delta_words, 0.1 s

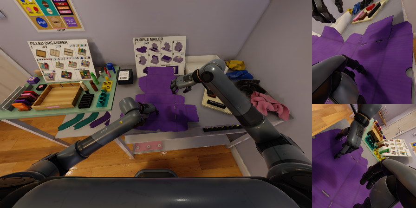R 140 441 433, 1 94 34, -100 -1 6, 42, tips 17 17 123, 26 76 125, 6 76 124, -15 76 121. L -35 574 337, 0 100 1, -73 1 -68, 56, tips 17 3 123, 28 -96 125, 6 -44 75, -13 -41 67. Base. Head 0 53. Camera 591, 0 79 61, 100 0 0

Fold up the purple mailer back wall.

R right 20 up 1 near 1 tipnear 7 cw 3 tipleft 1 close 1t500501500i500500500m500499500r500500500 L left 2 down 12 near 1 tipaway 0 close 15t500494501i499506501m500500500r500500500 B500500500
